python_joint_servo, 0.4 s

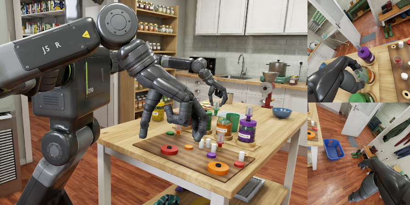R joints 71 82 -49 115 86 -76 18, 416 -363 316, 0 0 -100, 97 26 0, 91, tips 15 -6 124, 24 100 125, 6 100 125, -10 41 66, -21 39 60. L joints 95 78 -97 87 81 -51 17, 506 500 201, 0 -1 -100, -100 -6 0, 26, tips 16 -25 124, 24 -66 126, 6 -66 125, -10 -43 56, -22 -42 51. Torso joints 384. Base. Camera 497 -830 480, -24 95 -21, 97 25 3
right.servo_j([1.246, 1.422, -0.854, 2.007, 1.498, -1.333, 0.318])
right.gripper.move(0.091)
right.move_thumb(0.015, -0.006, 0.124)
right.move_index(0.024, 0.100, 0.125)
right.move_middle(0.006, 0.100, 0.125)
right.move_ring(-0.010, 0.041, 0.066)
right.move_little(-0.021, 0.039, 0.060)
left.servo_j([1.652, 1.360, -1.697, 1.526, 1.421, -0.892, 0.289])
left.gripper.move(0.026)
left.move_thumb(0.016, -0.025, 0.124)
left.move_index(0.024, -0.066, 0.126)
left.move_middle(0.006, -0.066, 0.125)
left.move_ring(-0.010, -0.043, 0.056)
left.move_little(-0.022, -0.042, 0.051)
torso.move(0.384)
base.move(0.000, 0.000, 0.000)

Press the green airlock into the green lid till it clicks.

right.servo_j([1.246, 1.422, -0.854, 2.007, 1.497, -1.334, 0.318])
right.move_thumb(0.015, -0.006, 0.125)
left.servo_j([1.670, 1.523, -1.635, 1.500, 1.473, -0.969, 0.177])
left.gripper.move(0.011)
left.move_thumb(0.017, -0.049, 0.117)
left.move_index(0.022, -0.052, 0.121)
left.move_middle(0.006, -0.055, 0.120)
left.move_little(-0.021, -0.041, 0.052)
